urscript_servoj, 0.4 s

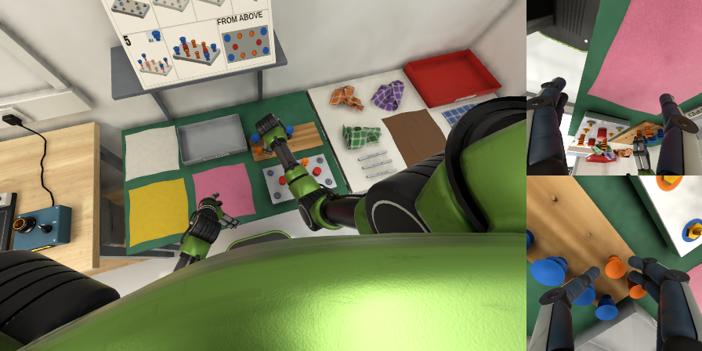R joints -10 8 81 -26 -65 -129, 549 -175 854, -8 5 -100, -82 57 9, 39, tips 0 -29 146, 12 28 147, -12 28 146. L joints -36 -35 119 -30 -50 -104, 301 83 882, 12 -32 -94, 94 35 0, 126, tips 0 75 145, 12 -74 147, -12 -74 147. Torso joints 750. Base. Head -15 69. Camera 86 -14 1730, 35 -9 -93, -26 -97 0
servoj([-0.1751, 0.1446, 1.4084, -0.4611, -1.1377, -2.2571]) # right
rq_move(175) # right
set_thumb([0.000, -0.029, 0.146]) # right
set_index([0.012, 0.028, 0.147]) # right
set_middle([-0.012, 0.028, 0.146]) # right
servoj([-0.6238, -0.6039, 2.0790, -0.5317, -0.8687, -1.8136]) # left
rq_move(0) # left
set_thumb([0.000, 0.075, 0.145]) # left
set_index([0.012, -0.074, 0.147]) # left
set_middle([-0.012, -0.074, 0.147]) # left
set_torso([0.750])
set_base([0.000, 0.000, 0.0000])
set_head([-0.2602, 1.1993])

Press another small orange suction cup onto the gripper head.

servoj([-0.1760, 0.1504, 1.3560, -0.4723, -1.0946, -2.2322]) # right
rq_move(174) # right
set_index([0.012, 0.027, 0.147]) # right
set_base([0.000, 0.000, 0.0001])
